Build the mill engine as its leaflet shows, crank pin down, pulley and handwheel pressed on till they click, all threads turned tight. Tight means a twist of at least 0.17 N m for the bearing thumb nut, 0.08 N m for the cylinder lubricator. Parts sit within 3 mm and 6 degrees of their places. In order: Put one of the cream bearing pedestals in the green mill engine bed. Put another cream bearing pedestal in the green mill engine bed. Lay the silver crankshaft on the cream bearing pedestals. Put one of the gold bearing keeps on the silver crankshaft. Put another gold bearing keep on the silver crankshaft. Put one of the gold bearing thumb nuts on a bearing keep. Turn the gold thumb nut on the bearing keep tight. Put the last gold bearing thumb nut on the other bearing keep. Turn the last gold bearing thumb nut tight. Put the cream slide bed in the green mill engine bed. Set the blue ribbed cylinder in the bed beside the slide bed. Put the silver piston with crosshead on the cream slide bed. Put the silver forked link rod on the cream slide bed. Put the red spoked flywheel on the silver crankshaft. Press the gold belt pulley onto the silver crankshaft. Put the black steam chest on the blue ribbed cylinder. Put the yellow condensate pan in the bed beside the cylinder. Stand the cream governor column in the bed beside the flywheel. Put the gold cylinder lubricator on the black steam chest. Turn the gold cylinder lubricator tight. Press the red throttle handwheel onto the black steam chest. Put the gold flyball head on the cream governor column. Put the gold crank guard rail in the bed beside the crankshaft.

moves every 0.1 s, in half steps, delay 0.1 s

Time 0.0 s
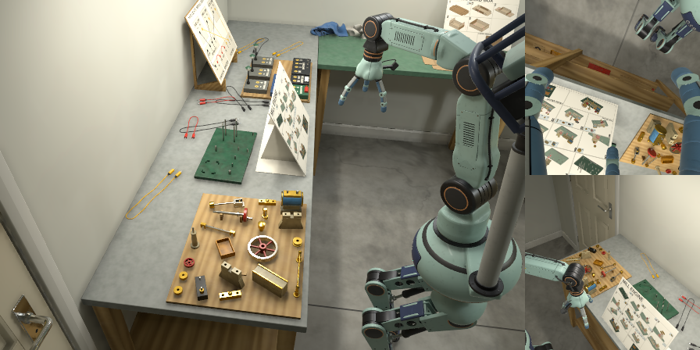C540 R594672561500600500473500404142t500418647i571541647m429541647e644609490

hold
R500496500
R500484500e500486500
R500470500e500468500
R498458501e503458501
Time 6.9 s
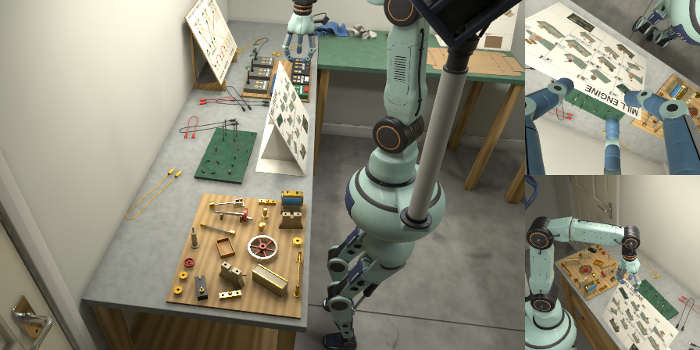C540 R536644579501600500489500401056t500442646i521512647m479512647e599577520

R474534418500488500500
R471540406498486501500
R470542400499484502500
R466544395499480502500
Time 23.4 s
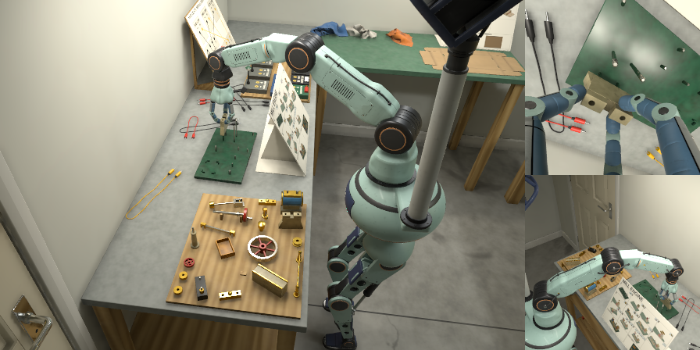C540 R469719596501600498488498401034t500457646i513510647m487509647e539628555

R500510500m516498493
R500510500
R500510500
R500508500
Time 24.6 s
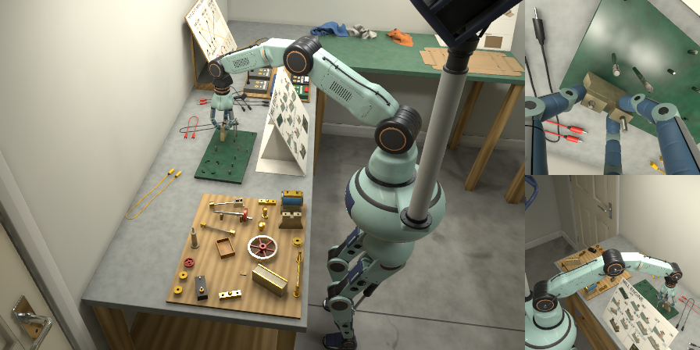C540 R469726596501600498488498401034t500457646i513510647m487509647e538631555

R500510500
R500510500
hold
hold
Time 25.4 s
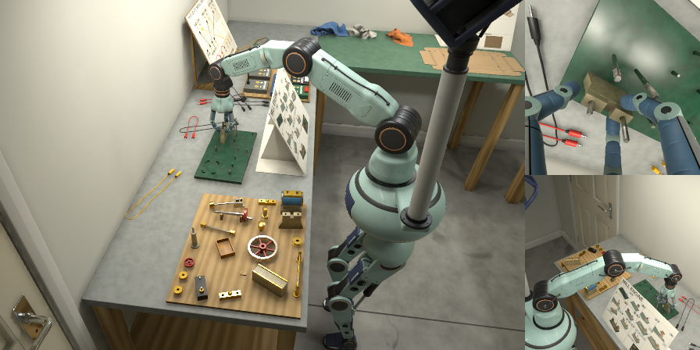C540 R469729596501600498488498401044t500448647i516511647m484510647e537632556

Rt500498500i503502500m497502500
Ri503501500m497501500
Rt500501500i504500501m499500501
Ri504499502
Ri504498502
hold
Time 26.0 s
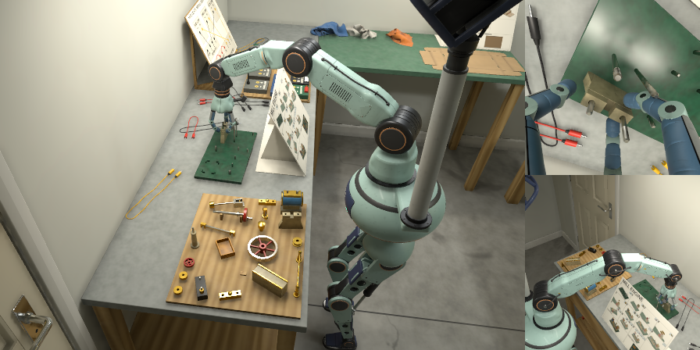C540 R469729595501600498488498401051t500445646i520512648m481511647e537633556

Ri502497500
Ri500497499
hold
R501488502i500498499
R501472502i500499499
R502458499i500500499
R500452500i500501500
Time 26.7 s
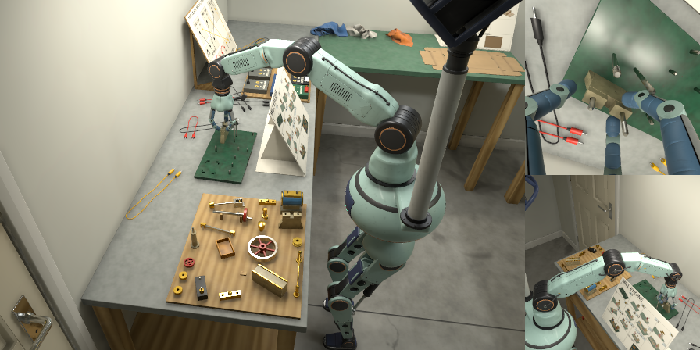C540 R469725596501600498488498401050t500445646i519510646m481511647e538630555

R500454500t500499500m499500499
R500460500m499500500
R500478500
R500492500
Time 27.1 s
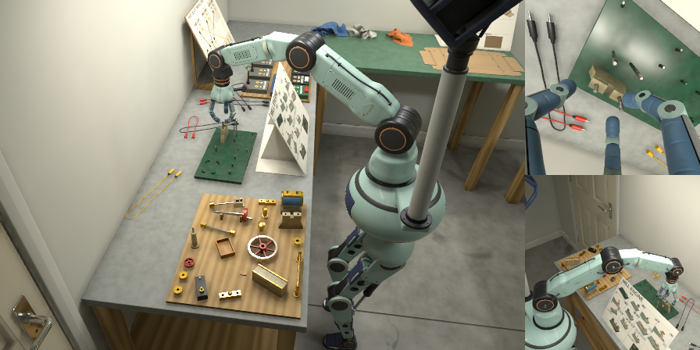C540 R469715596501600498488498401051t500444646i519511646m481511647e540627554

hold
hold
R493486489498502501500
R486470479498506501500
R481454468500510500500
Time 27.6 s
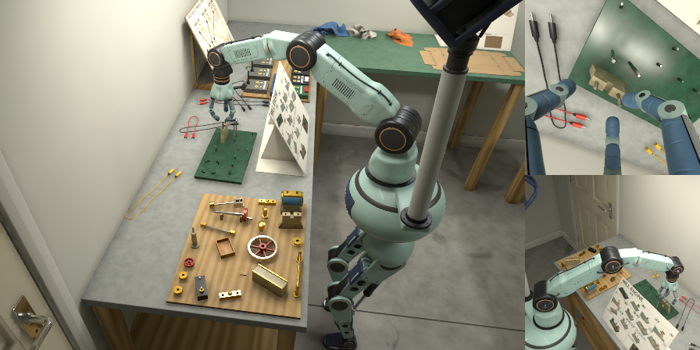C540 R468714595501600497487497401051t500444646i519511646m480511647e540626554

R480446456500514500500i501500500
R486440438500518500500
R495438419499522498500
R508444405499526498500
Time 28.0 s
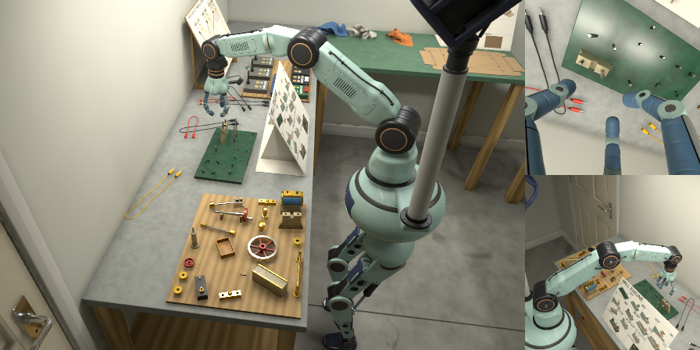C540 R464703585500600498477498403052t500444646i520511646m480511647e540621548

R520456397500530500500
R535468391500534500500
R546480391499536498500
R552492393499536498500
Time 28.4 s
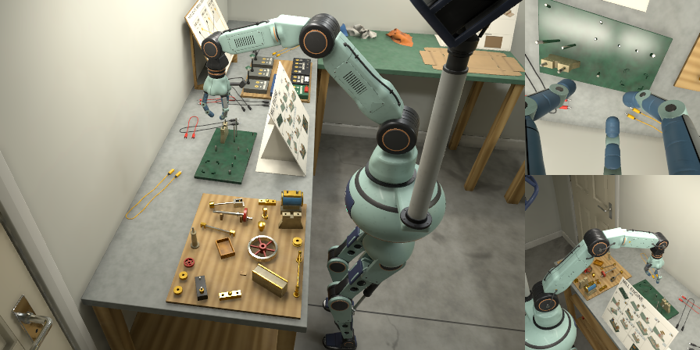C540 R469693563500600498456498410052t500444646i520511646m480511647e548606535

R555502396499538498500
R562508397499538498500
R563514401499538498500
R566520404498540499500
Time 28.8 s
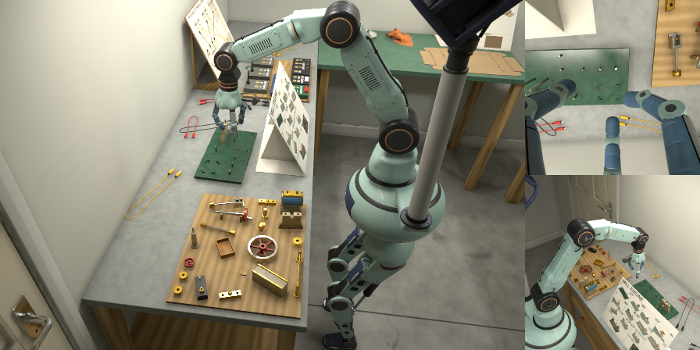C540 R481692539500600499432499427052t500444646i520511646m480511647e559594524

R568524404498540499500
R568526405499538498500
R571530407500538500500
R570534411498538501500
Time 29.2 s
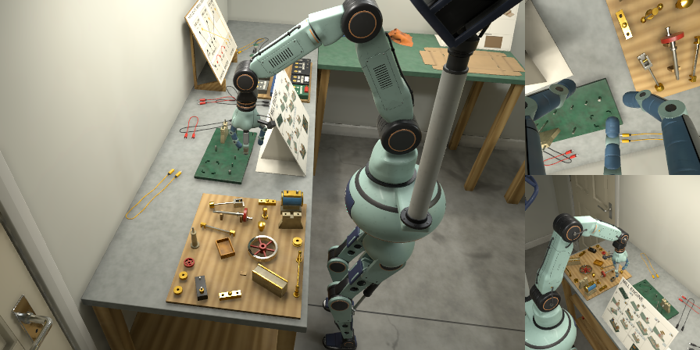C540 R498698516500600500412500453052t500444646i520511646m480511647e571586514

R570536413498536499500
R570540413499532498500
R568544414499530498500
R565544419498528499500
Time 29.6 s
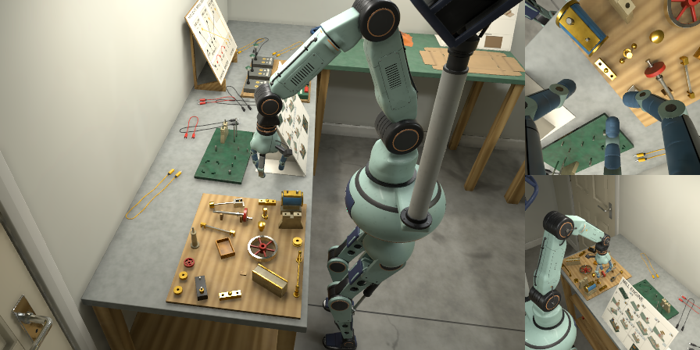C540 R512705499500600501403500475052t500444646i520511646m480511647e576584510

R561544424498524501500
R550540437498518501500
R538536449498514499500
R527530462498510499500
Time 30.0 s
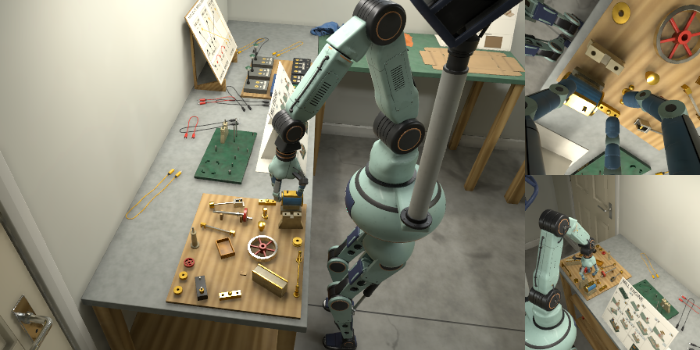C540 R526715483499600501400499493052t500444646i520511646m480511647e576584504

R518524473
R509512485498502501500
hold
hold
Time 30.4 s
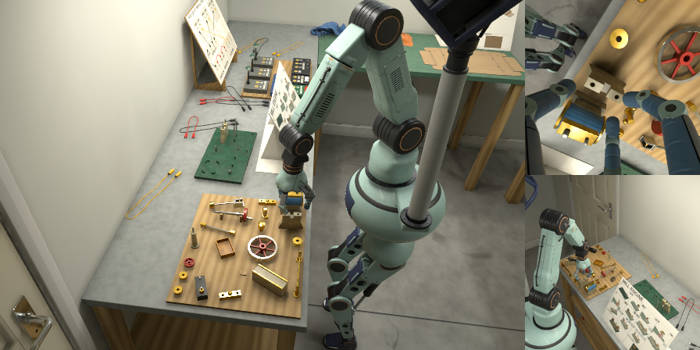C540 R530720476500600500400500498052t500444646i520511646m480511647e574585500

hold
R498514501499502498500
R496528501
R496534501
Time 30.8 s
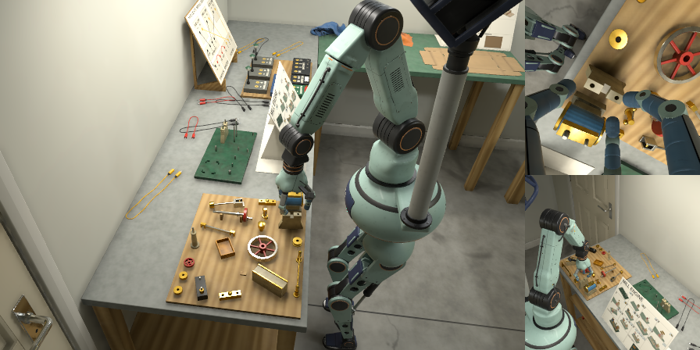C540 R530721477500600500400500499052t500444646i520511646m480511647e573586500

R500536500
R500532500
R500524500
R500512500
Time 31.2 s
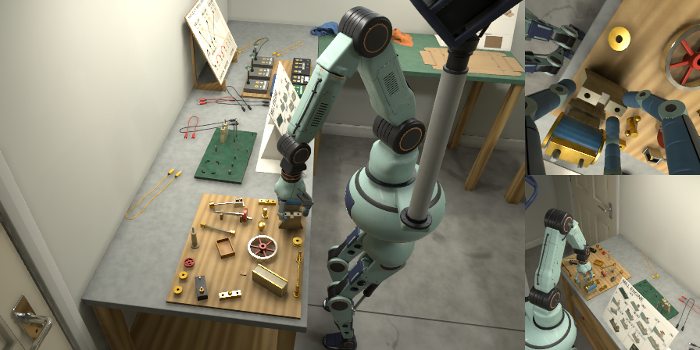C540 R530728477500600500400500499052t500444646i520511646m480511647e567590497

hold
hold
Rt500506500i496498500m505497500
R500500500
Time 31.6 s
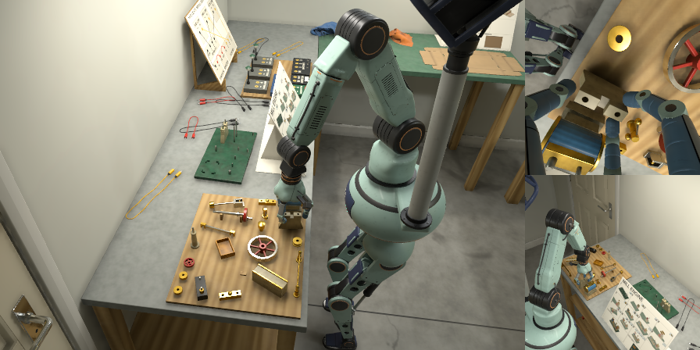C540 R530730477500600500400500499052t500444646i520511646m481511647e566590497

Rt500506500i496498500m505497499
Rt500501500i496498500m505497499
Ri496498500m505497500
Rt500501500i499500499m501500499
Rt500506500i494497497m505497497
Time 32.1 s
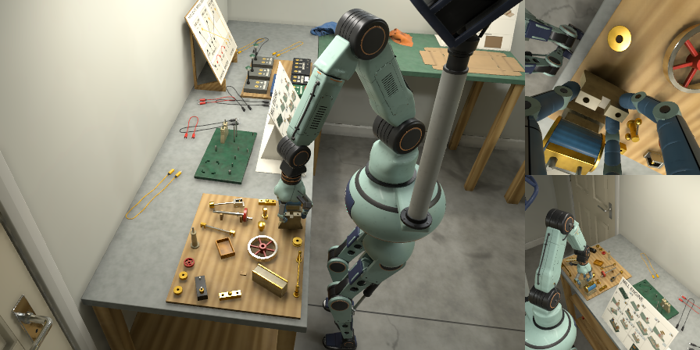C540 R530730477500600500400500499040t500449646i516509647m486508647e566590497

Rt500511499i489494494m510494494
Rt500513498i486492492m513493492
Rt500510499m513494493
Ri487495493m514495493
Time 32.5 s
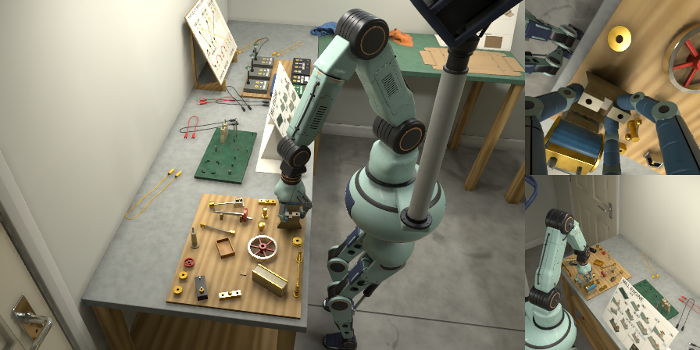C540 R530730477500600500400500499034t500455646i514507646m487506645e566590497

hold
hold
R498482501500498500500i486496494
R493460504500496500500
R486442508500494500500
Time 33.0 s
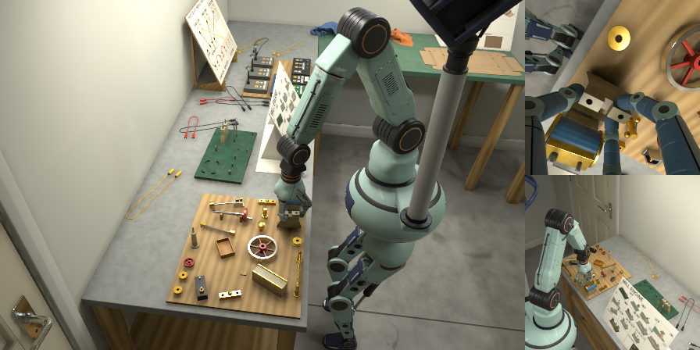C540 R529727477500600500400500498034t500455646i514507646m487506646e567590497

R476428511500490500500
R464416520502482499500i486496493m514496493
R456406530502478499500
R450408544500474500500
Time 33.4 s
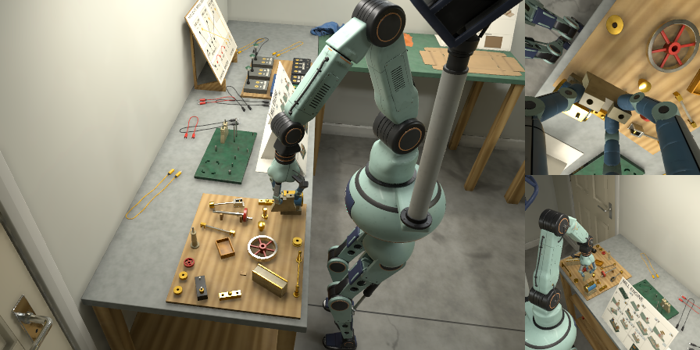C540 R523710480500600500401500487034t500455646i514507646m487507646e576584503

R445414558500470500500
R441424574502468499500
R438438585502466499500
R438454593502464499500i485497493m515497493
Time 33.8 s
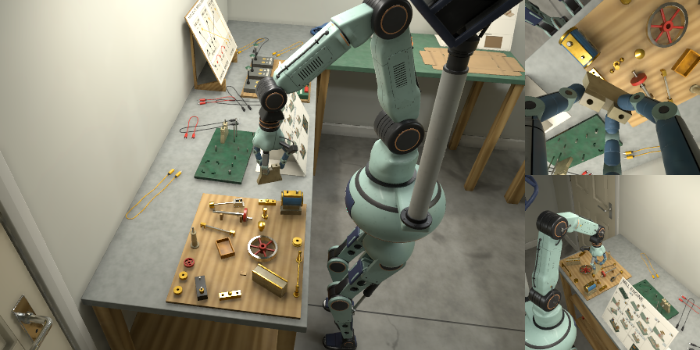C540 R510693494500600499406500465034t500456646i514508646m487507646e581582509

R440466601502464499500
R443480606502462501500t500506499m514497494
R446490607502462501500i486497494
R449500611502462501500i486497493
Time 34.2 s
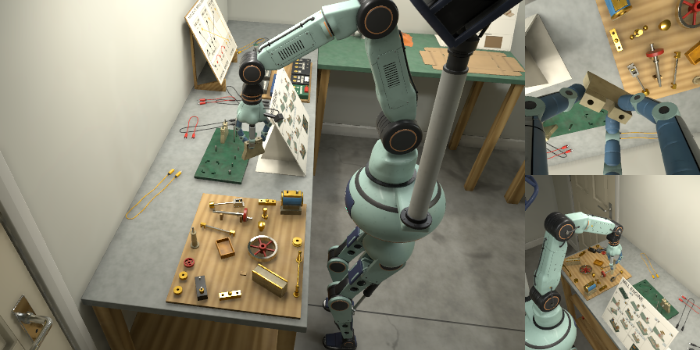C540 R497686516500600499420500440034t500456646i514508646m487508646e576584514

R451508612502462501500i485496493m516496492
R453514614502462501500
R458518615502462499500t500505499m515497493
R462524614502464501500i486497493
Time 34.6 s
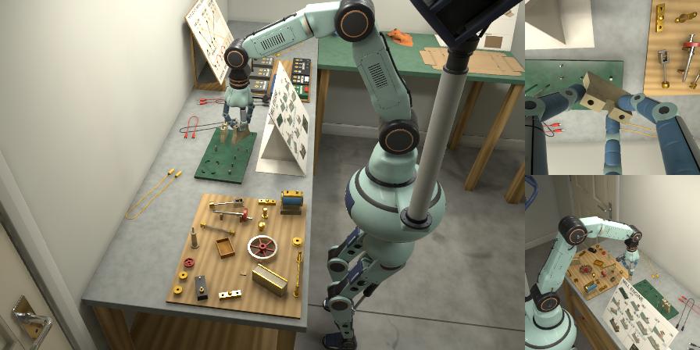C540 R487688541500600499440500420034t500456646i514509646m487508646e566589522

R465528617502464501500
R471532617502466501500
R475534616502468501500t500504499i485496493
R482534612502472501500
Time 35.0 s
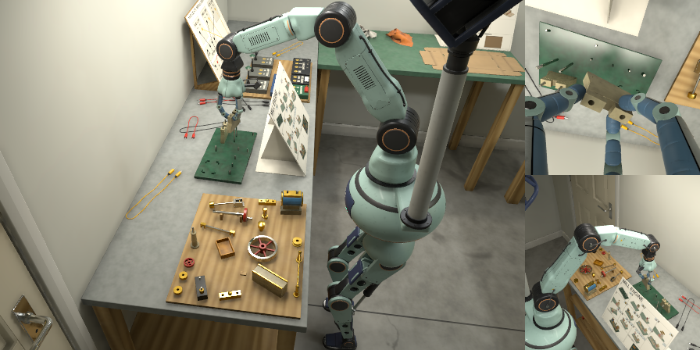C540 R479694569500600499466499406035t500457646i514509646m487509646e554601537

R490534604502478501500i485497493
R501528589502484501500
R507522573502486499500m515497493
R510516555502490499500
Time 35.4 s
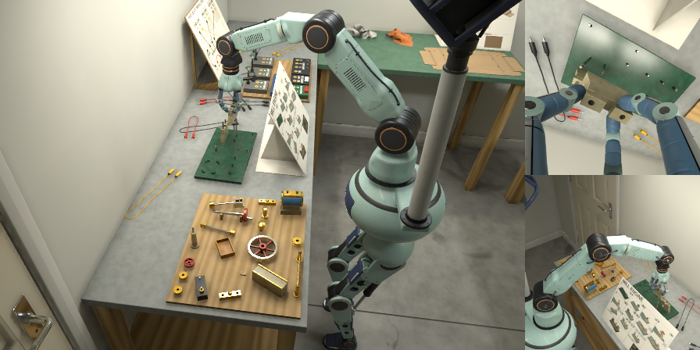C540 R479700589501600499480499402035t500457646i514509646m487509646e549609547

R512510538501494502500
R509504518
hold
R500500500502500499500
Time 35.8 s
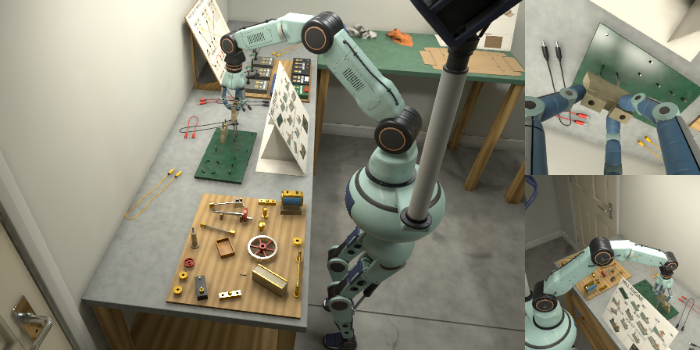C540 R480702594500600499483499401035t500457646i514509646m487509646e550610550

hold
hold
R500502500
R499506498498498501500
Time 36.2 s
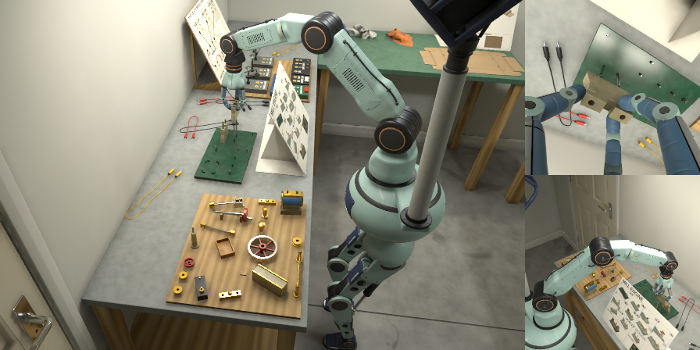C540 R480702594500600500483500401035t500457646i514509646m487509646e550610550

R499508498496498499500
R500508500496498499500
hold
R500500500
